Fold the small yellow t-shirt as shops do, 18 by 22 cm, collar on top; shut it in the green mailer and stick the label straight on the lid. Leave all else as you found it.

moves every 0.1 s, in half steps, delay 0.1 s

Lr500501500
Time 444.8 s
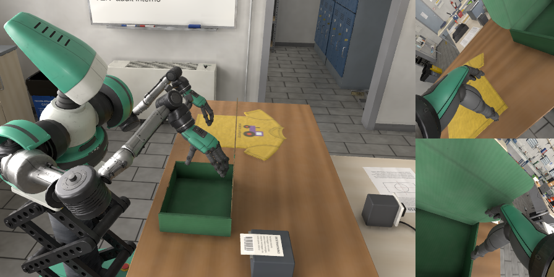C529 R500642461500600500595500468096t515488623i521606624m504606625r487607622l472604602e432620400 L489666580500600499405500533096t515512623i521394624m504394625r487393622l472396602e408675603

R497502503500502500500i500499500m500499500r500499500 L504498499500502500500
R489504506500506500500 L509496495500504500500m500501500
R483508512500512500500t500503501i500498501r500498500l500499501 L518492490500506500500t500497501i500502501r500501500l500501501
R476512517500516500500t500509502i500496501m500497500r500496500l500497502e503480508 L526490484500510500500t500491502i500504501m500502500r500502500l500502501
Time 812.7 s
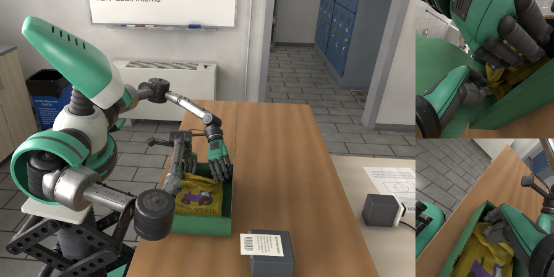C529 R477685506499599488509513599000t512551618i521560626m504560626r487553622l472554609e469640404 L512686502528591471513526596000t517451620i522440626m504445625r488450622l472448609e446638599

R499506503
hold
R500500500
hold
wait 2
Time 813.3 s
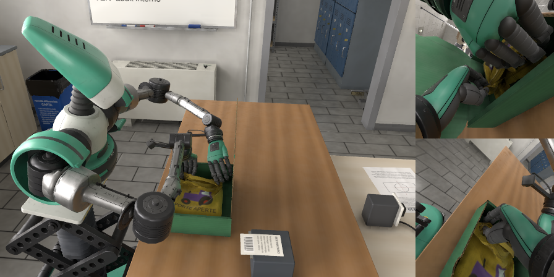C529 R478686506499599489509511599000t512551618i521560626m504560626r487553622l472554609e468641404 L511687502528592473513524596000t517451620i522440626m504445625r488450622l472448609e447638599

R499492496 L499492496
R500484494 L499484492
R498474488 L500476487497500499500
R499468484 L499470484494500500500
R498460477 L497460480492500501500
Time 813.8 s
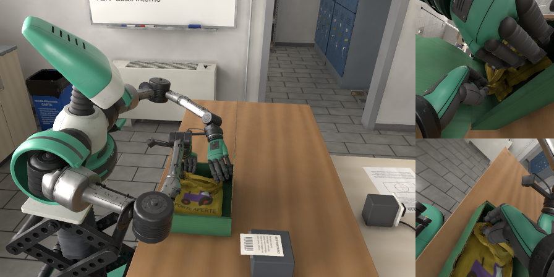C529 R477683505499599489509511599000t512551618i521560626m504560626r487553622l472554609e468640402 L511684501528592473513525596000t517451620i522440626m504445625r488450622l472448609e447637599

R498458475 L498456475494500500500e509488497
R496456472 L496454472496500501500e514486493
R498456469503500501500 L498456469496500501500e518488490
R497456467504500501500 L497458467499500503500
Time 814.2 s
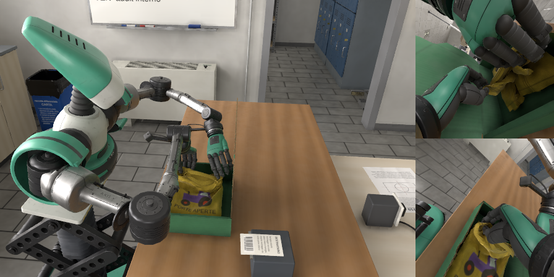C529 R477675500499599490509511599000t512551618i521560626m504560626r487553622l472554609e467637398 L511676496528591469513529595000t517451620i522440626m504445625r488450622l472448609e449636598

R496460463506500500500 L496460465
R497460461506500500500 L495458461501500504500
R497462461506500500500 L497460461
R497462461504500501500 L497462461503500503500
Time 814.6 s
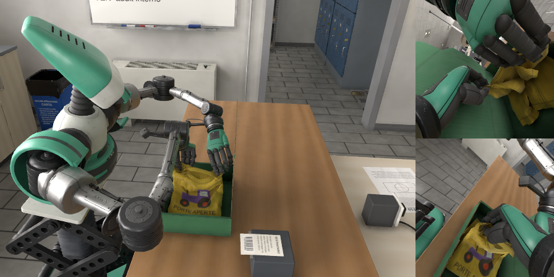C529 R476666493499600494509506599000t512551618i521560626m504560626r487553622l472554609e463635390 L510667489526591468512529595000t517451620i522440626m504445625r488450622l472448609e454633595

R497464461504500501500e476486462 L497462461
R496464459506500500500e474486461 L496462459501500504500
R496464459506500500500 L496462459501500504500
R496464459506500500500 L496462459504500501500e530476471
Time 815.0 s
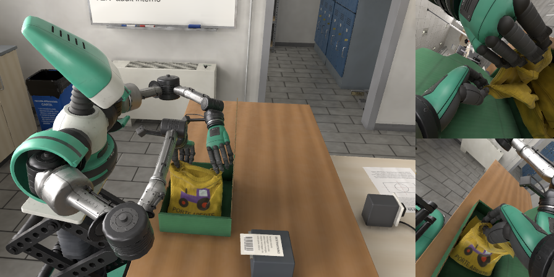C529 R476659485499600498509502600000t512551618i521560626m504560626r487553622l472554609e458632382 L510660481524592470512528595000t517451620i522440626m504445625r488450622l472448609e460631589

R496462459508498499500 L498460458508500497500e531468466
R494464460508500499500 L496464459508500499500e530466464
R496466459508500499500 L494464458508500499500t503474485i498527489m500511495e530470460
R496466459509500501500 L496464457508500499500t502481490i498523491m500509496
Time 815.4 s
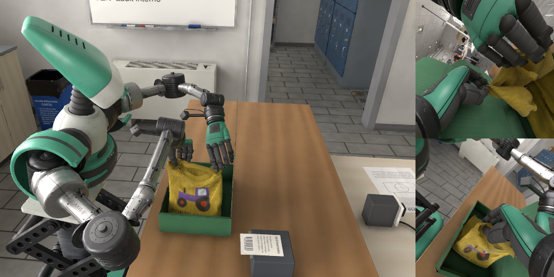C529 R475651476500600504509496600000t512551618i521560626m504560626r487553622l472554609e451631374 L509652473523594474512523596000t517451620i522440626m504445625r488450622l472448609e467625583

R498466456509500501500 L496464457508500499500t502481490r500501500
R497468455508500499500 L495466455510500499500t502479489i498524490m501509496r500502500l500501500
R495468455508500499500 L495466455508500499500t501478488m501508496
R495470455506500500500 L495468455506500500500l500502500
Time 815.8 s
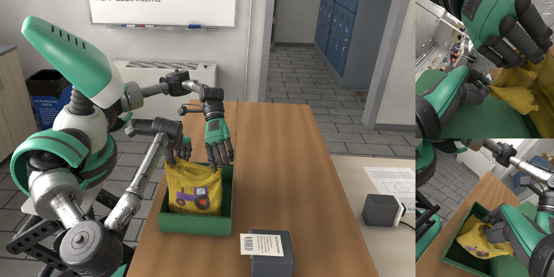C529 R474644468501599510509490599000t512551618i521560626m504560626r487553622l472554609e443631367 L508645464524595481512517598000t519451620i527442626m504449624r488450622l472448609e473619573

R495472455 L497472455504500499500t501477487i489519492
R497474455 L496474453m501508496
R497476455 L496474453t501476486i489520491e513474457
R496478459 L496478459t502475485m501509496r500501500
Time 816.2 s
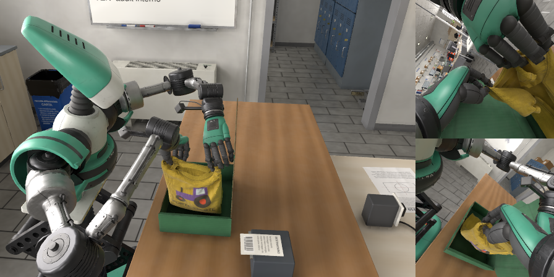C529 R473638458501599514509486599000t512551618i521560626m504560626r487553622l472554609e435630362 L507639454524596484513513598000t518450620i531445626m504449624r488452622l472450609e477615564

R496482463 L496482465i490522490
R497488473 L496486472t502482490i495522491m501508497
R498492482 L497490480t501487493i496520492m501507497
R499494490 L499496490t501486492i496521491
